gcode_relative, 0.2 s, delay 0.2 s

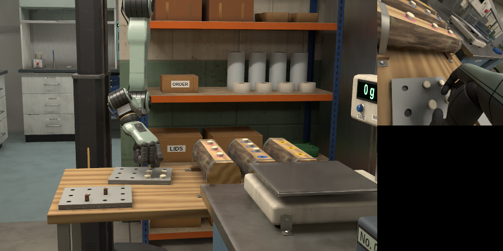R 149 -439 840, 0 0 -100, 70 -71 0, 21, tips 22 28 129, 22 84 131, 8 52 89, -13 48 80. Base. Camera 294 -2102 1302, 0 98 -18, 100 0 1

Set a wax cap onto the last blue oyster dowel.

G91 G1 X3.1 Y2.4 Z-16.0 A0.0 B0.0 C0.0 S13.8
M100 (thumb) 0.0 4.1 0.0
M100 (index) -0.1 -4.8 0.1
